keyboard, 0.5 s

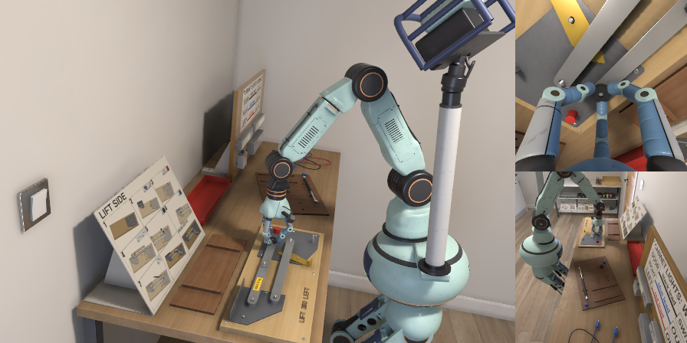R 116 733 1245, 3 100 -1, -100 3 0, 22, tips 0 -18 145, 16 10 145, -16 11 145. Base. Camera 784, 3 38 93, 100 -9 0

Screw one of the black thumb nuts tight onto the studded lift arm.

> r1 s1 e47 x15
